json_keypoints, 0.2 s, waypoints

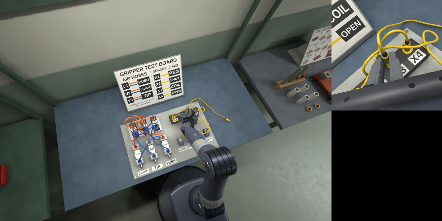R 582 -115 87, 68 -39 -62, -49 -87 0, 12. Base. Camera 248 199 1086, 35 -16 -92, -34 -94 3
{"arm": {"points": [499.7, -68.1, 161.5, 589.6, -100.6, 87.3, 573.7, -128.7, 87.3]}, "base": [0.0, 0.0, 0.000]}

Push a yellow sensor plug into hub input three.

{"arm": {"points": [500.8, -70.6, 155.4, 587.8, -108.5, 81.3, 577.9, -125.9, 81.3]}, "base": [0.0, -0.4, 0.000]}
